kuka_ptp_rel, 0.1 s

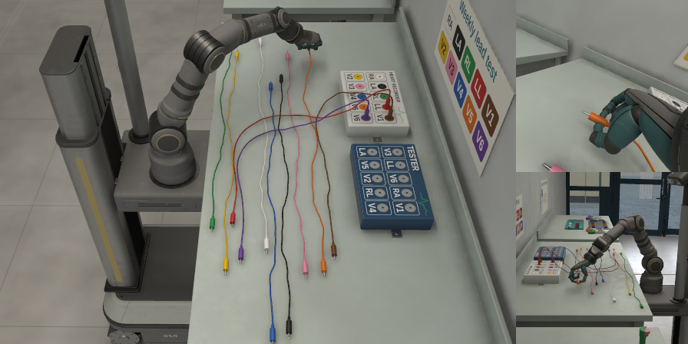R joints -9 23 44 90 -47 35 82, 472 384 894, 2 44 -90, 100 2 3, 2, tips 15 28 90, 15 48 91, 6 37 54. Torso joints 358. Base. Camera 333 -1155 1917, -1 69 -72, 100 1 -1

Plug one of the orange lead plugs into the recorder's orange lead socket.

PTP_REL {A1 1.04, A2 -0.95, A3 -0.05, A4 -0.37, A5 -0.50, A6 2.18, A7 -5.19}
GRIP(0.4)
